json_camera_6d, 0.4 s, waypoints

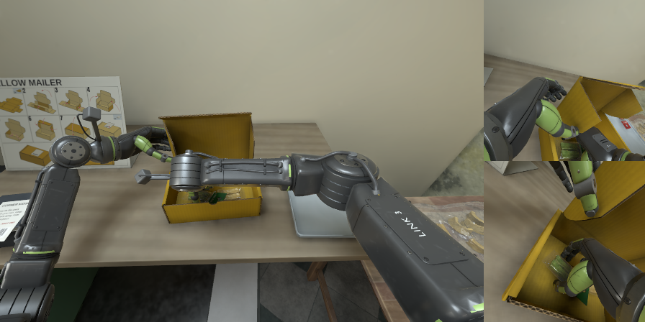R -124 103 606, 0 76 65, -3 -65 76, 51, tips 15 14 124, 24 80 125, 6 80 125, -10 41 65, -22 40 58. L -187 -36 569, 89 31 34, 6 66 -75, 71, tips 15 1 124, 21 -85 125, 3 -84 125, -12 -84 122, -28 -86 109. Base. Head -3 41. Camera 1353, 0 -75 -66
{"right": {"position": [-0.124, 0.103, 0.606], "rotation": [-0.999, 0.021, -0.027, -0.035, -0.654, 0.756], "gripper": 0.051, "thumb": [0.015, 0.014, 0.124], "index": [0.024, 0.080, 0.125], "middle": [0.006, 0.080, 0.125], "ring": [-0.010, 0.041, 0.065], "little": [-0.022, 0.040, 0.058]}, "left": {"position": [-0.187, -0.036, 0.569], "rotation": [0.458, -0.687, -0.564, 0.058, 0.656, -0.753], "gripper": 0.071, "thumb": [0.015, 0.001, 0.124], "index": [0.021, -0.085, 0.125], "middle": [0.003, -0.084, 0.125], "ring": [-0.012, -0.084, 0.122], "little": [-0.028, -0.086, 0.109]}, "base": [0.000, 0.000, 0.000], "head": [-0.055, 0.715]}

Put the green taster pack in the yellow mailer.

{"right": {"position": [-0.124, 0.112, 0.614], "rotation": [-0.999, 0.024, -0.026, -0.035, -0.649, 0.760], "gripper": 0.052, "thumb": [0.015, 0.013, 0.125], "index": [0.024, 0.080, 0.125], "middle": [0.006, 0.081, 0.125], "ring": [-0.010, 0.041, 0.066], "little": [-0.021, 0.039, 0.059]}, "left": {"position": [-0.207, -0.034, 0.567], "rotation": [0.458, -0.688, -0.564, 0.056, 0.655, -0.753], "gripper": 0.064, "thumb": [0.015, -0.006, 0.124], "index": [0.021, -0.085, 0.125], "middle": [0.003, -0.084, 0.125], "ring": [-0.012, -0.085, 0.122], "little": [-0.028, -0.087, 0.109]}, "base": [0.000, 0.000, 0.000], "head": [-0.053, 0.712]}
